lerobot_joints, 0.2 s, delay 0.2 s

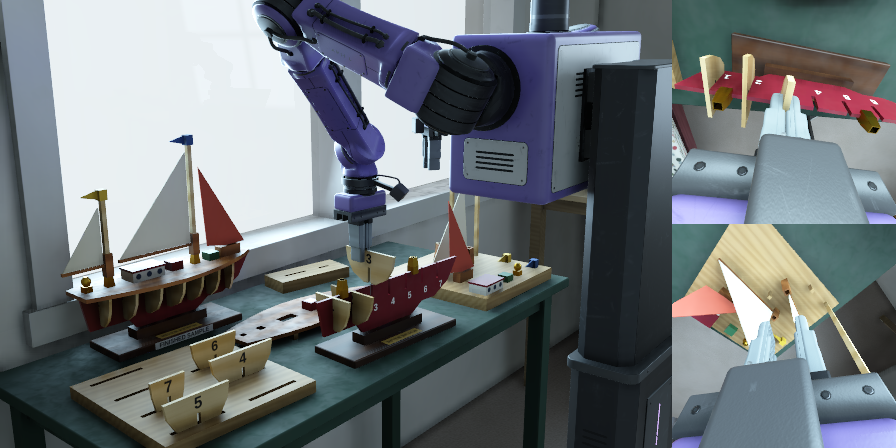R joints 111 63 60 94 -53 -93 1, 524 -368 281, 0 0 -100, 81 -58 0, 24. L joints 120 16 40 119 -65 -50 92, 378 82 182, 0 1 -100, -9 -100 -1, 5. Torso joints 832. Base. Camera -538 1189 598, 64 -73 -24, -75 -66 -2
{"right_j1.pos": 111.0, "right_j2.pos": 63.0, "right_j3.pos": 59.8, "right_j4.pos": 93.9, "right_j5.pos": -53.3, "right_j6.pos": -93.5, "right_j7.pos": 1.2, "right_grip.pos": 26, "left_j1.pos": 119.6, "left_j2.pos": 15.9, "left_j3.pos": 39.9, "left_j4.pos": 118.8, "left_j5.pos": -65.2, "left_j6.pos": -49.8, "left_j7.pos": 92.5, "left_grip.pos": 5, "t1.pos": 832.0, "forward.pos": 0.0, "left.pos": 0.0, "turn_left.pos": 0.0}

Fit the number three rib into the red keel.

{"right_j1.pos": 111.0, "right_j2.pos": 63.1, "right_j3.pos": 59.8, "right_j4.pos": 94.0, "right_j5.pos": -53.3, "right_j6.pos": -93.5, "right_j7.pos": 1.2, "right_grip.pos": 26, "left_j1.pos": 115.6, "left_j2.pos": 13.7, "left_j3.pos": 38.0, "left_j4.pos": 116.4, "left_j5.pos": -69.8, "left_j6.pos": -46.8, "left_j7.pos": 94.0, "left_grip.pos": 0, "t1.pos": 831.8, "forward.pos": 0.0, "left.pos": 0.0, "turn_left.pos": 0.0}
